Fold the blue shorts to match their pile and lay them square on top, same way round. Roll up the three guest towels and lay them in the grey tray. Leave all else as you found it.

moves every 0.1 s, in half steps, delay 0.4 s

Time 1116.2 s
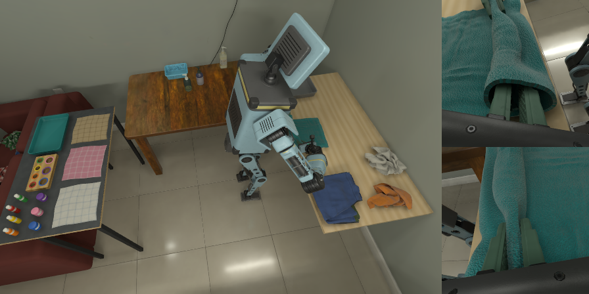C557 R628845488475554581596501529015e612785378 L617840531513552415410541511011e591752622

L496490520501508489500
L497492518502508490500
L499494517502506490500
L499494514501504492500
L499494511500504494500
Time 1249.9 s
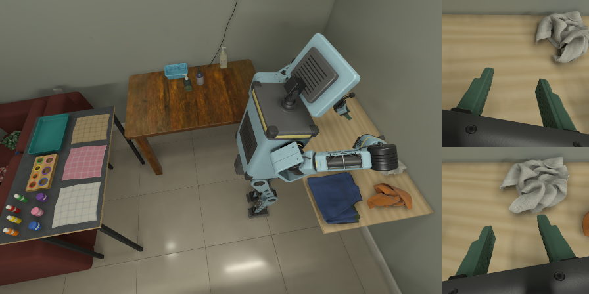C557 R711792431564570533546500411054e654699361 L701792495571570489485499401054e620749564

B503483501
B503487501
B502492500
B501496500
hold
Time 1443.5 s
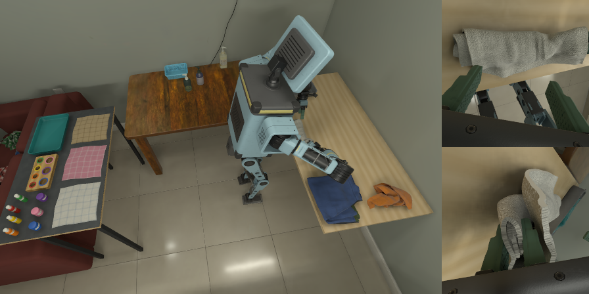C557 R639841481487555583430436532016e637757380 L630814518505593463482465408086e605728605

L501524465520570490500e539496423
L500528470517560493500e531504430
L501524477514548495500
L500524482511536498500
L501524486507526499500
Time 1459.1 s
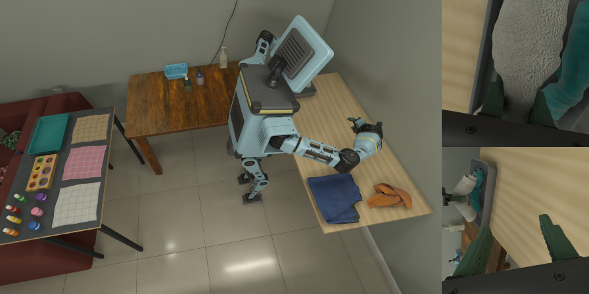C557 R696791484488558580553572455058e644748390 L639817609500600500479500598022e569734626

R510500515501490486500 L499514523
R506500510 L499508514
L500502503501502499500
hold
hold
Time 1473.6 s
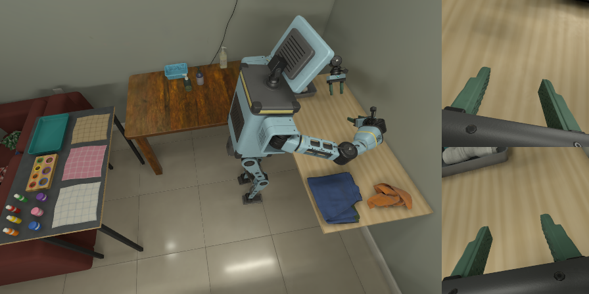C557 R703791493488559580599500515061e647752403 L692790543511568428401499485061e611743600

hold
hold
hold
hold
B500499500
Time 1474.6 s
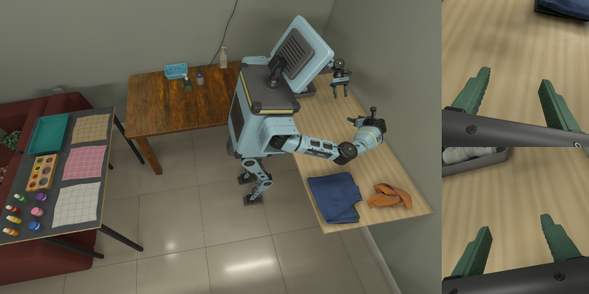C557 R703791493488559580599500515061e647752403 L697790537512561422401500484061e615745595

B502482500
B502479500
B503477500
B503475500
B503473500
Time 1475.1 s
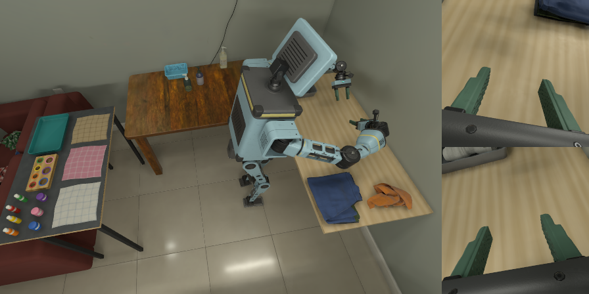C557 R704791487488559580599500515061e649752397 L698789530512561422401500484061e616745589

B503470500
B503468500
B503467500
B504466500
B504465500
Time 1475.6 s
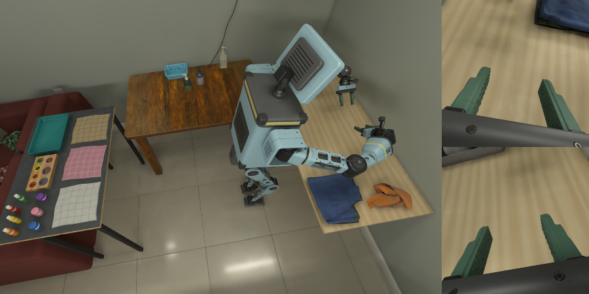C557 R708791473488559580599500515061e652752384 L702790517512561422401500484061e620745576

B504463501
B504462501
B504462500
B504462500
B504461500
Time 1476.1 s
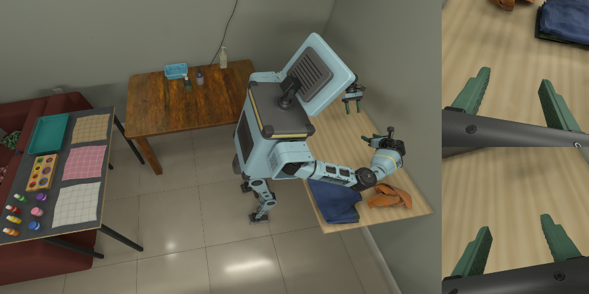C557 R713791455488559580599500515061e657752366 L707790498512561422401500484061e624745558

B504461500
B504461500
B504462500
B504462500
B504463500
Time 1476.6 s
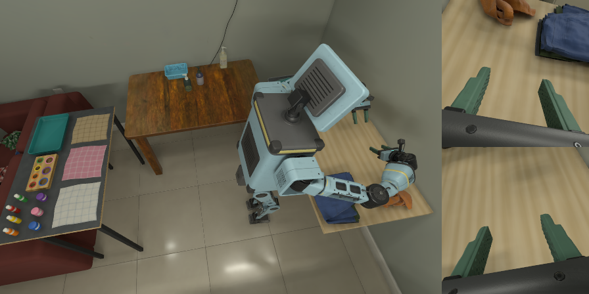C557 R718791434488559580599500515061e662752346 L712790478512561422401500484061e630745537

B504464500
B504465500
B504467500
B503469500
B503471500
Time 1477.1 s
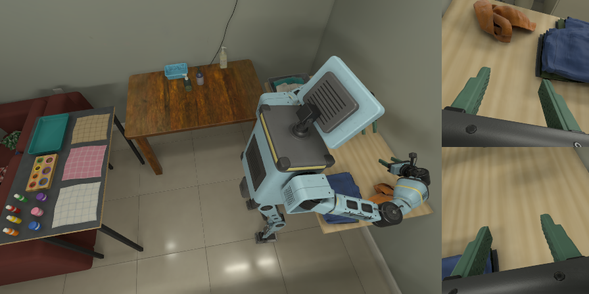C557 R723791413488559580599500515061e668752325 L717789457512561422401500484061e635745517

B503472500
B503474500
B502477500
B502479500
B502481500
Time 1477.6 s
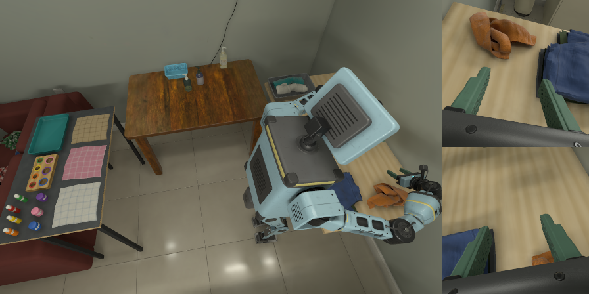C557 R728791396488559580599500515061e672752308 L722789440512561422401500484061e640745499

B502484501
B502487500
B501490500
B500493500
B500496500
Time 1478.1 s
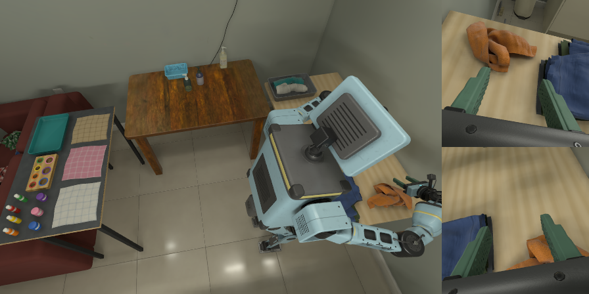C557 R731791385488559580599500515061e676752295 L725789428512561422401500484061e643745487

hold
hold
hold
R500510500 L500510500e501512501
R499530499500500503500e506536495 L499530499500500503500e502540509
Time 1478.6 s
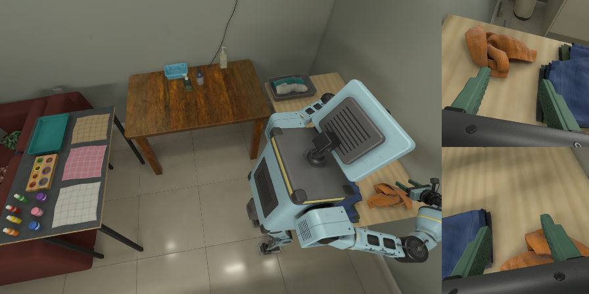C557 R732791380488559580599500515061e677752290 L726789424512561422401500484061e644745482

R499550499500500506500e512566487 L499552499500500506500e506568519
R500560500e515578481 L500560500e506582524
R503552500e513574481 L501550501e503580524
R500536500e512562484 L500536500e502568520
R499532501e511556485 L499532499e503560519
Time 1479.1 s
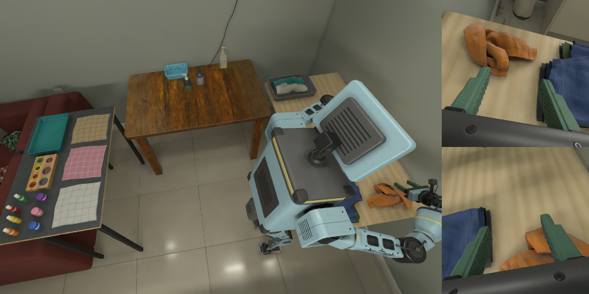C557 R732796381487559580599502515061e677756290 L725795424511561422401498484061e644749482

R500528500e511554488 L500530500e503558516
R500532500500500497500e509556489 L501532501e502560511
R503528500e508554491 L503530500500500497500e501558510
R501526499e506554495 L501526499e502558509
R500520500e507552496 L500520500e502558506
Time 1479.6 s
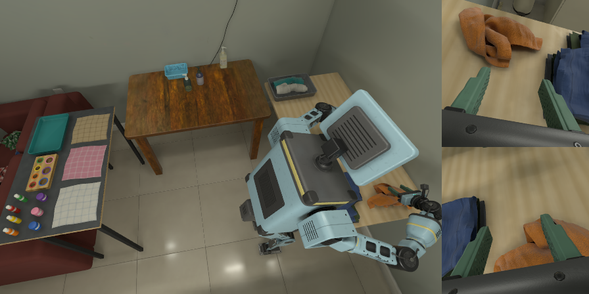C557 R732809381486558580599502515061e681775286 L726808424511561422401498484061e645770488

R501506501500500497500e506536498 L500506500499500499500e503544503
Re501516501 Le500520500
R500496500 L500496500
L501502499500500500500
hold
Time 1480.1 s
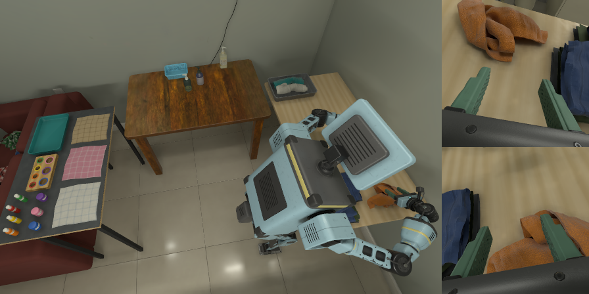C557 R732816381487559580599501515061e683790284 L726815424512561422401499484061e646786491

hold
R501504504
R504510507
R505514509
R504516510
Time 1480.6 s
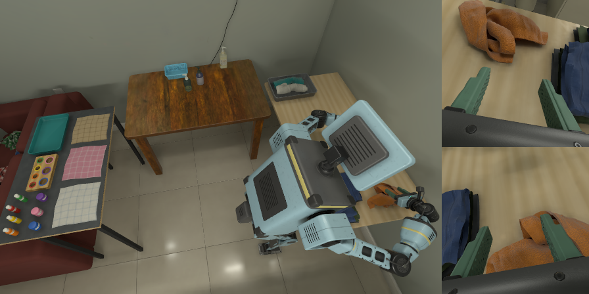C557 R732815381488559580599500515061e683792284 L726814424512561422401500484061e646788491

R505516512497500500500
R505518512497500500497
R505518512
R505522512
R506522513499502501500
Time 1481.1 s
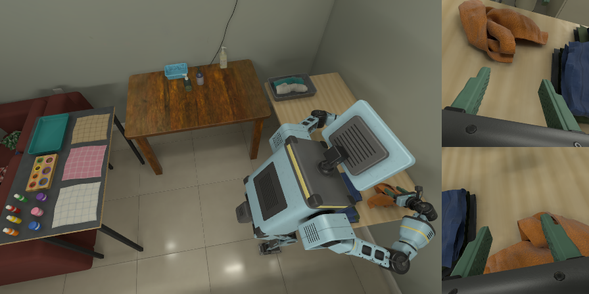C557 R733818383488559580599500515061e684793286 L726814424512561422401500484061e646789491

R505522514
R503522513497500500500
R503526513
R503524513
R502524511
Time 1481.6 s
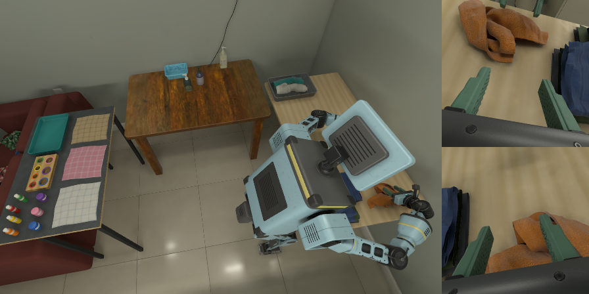C557 R735824386488560579599500515058e684795290 L726814424512561422401500484061e646789491

R502524511499500499500
R501524513
R502524511
R501524510
R499522508
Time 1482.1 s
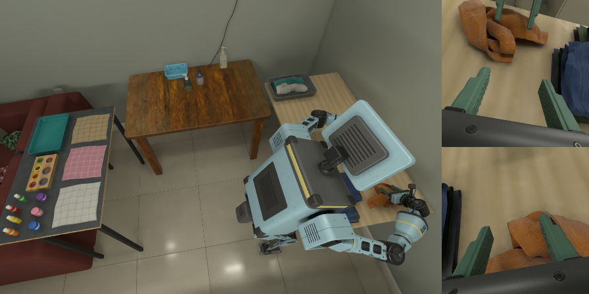C557 R735830390488561578599500515058e684797295 L726814424512561422401500484061e646789491

R501520507
R501514507
hold
R500502500
hold
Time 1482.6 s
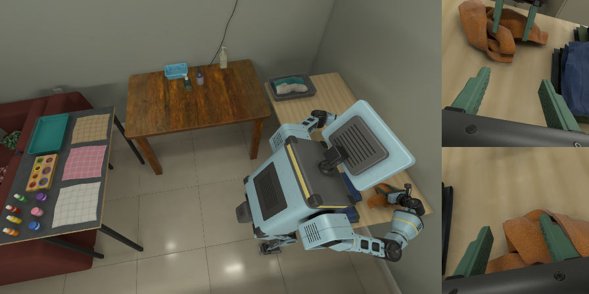C557 R735836393488561578599500515058e684799298 L726814424512561422401500484061e646789491

hold
R501504501
R500510503499502501500
R498514504
R500516506
R500512503
hold
